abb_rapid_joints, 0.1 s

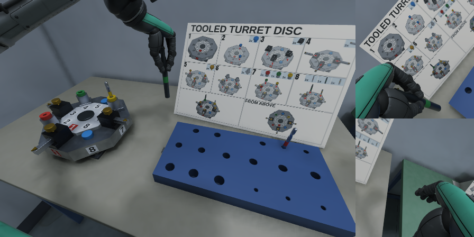R joints 108 87 -49 118 84 -112 48, 373 -401 306, 0 1 -100, 90 -43 0, 96, tips 15 -12 123, 21 106 124, 4 106 125, -13 107 122, -28 104 102. L joints 113 58 -78 104 88 -77 24, 538 190 229, 2 0 -100, -91 41 -2, 5, tips 15 -36 124, 23 -52 125, 6 -59 126, -10 -43 56, -22 -42 51. Torso joints 222. Base. Head 17 32. Camera 152 27 387, 72 25 -64, 29 -96 -4
T_ROB_R: MoveAbsJ [108.0,87.4,-48.9,118.4,83.7,-112.0,48.2], vmax, fine, tool0;
T_ROB_R: g_MoveTo 96.0;
T_ROB_R: Set_thumb [15.0,-12.0,123.1];
T_ROB_R: Set_index [21.1,105.6,124.2];
T_ROB_R: Set_middle [4.0,106.3,125.3];
T_ROB_R: Set_ring [-12.5,106.7,121.6];
T_ROB_R: Set_little [-28.1,104.4,102.2];
T_ROB_L: MoveAbsJ [112.8,58.5,-77.6,103.9,88.1,-76.8,23.6], vmax, fine, tool0;
T_ROB_L: g_MoveTo 5.3;
T_ROB_L: Set_thumb [15.4,-35.7,124.0];
T_ROB_L: Set_index [23.2,-52.5,124.8];
T_ROB_L: Set_middle [6.1,-59.5,125.8];
T_ROB_L: Set_ring [-10.4,-43.0,55.7];
T_ROB_L: Set_little [-21.9,-41.7,50.9];
Set_torso [222.0];
Set_base [0.0,0.0,0.0];
Set_head [17.2,31.8];

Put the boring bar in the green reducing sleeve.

T_ROB_R: MoveAbsJ [108.0,87.5,-49.0,118.5,83.7,-111.9,48.2], vmax, fine, tool0;
T_ROB_L: MoveAbsJ [113.2,65.0,-75.8,100.0,91.4,-78.9,14.6], vmax, fine, tool0;
T_ROB_L: g_MoveTo 0.0;
T_ROB_L: Set_thumb [16.5,-49.4,119.2];
T_ROB_L: Set_index [22.2,-48.5,123.8];
T_ROB_L: Set_middle [5.5,-48.9,121.1];
T_ROB_L: Set_ring [-10.2,-42.5,55.9];
T_ROB_L: Set_little [-21.4,-41.4,51.2];
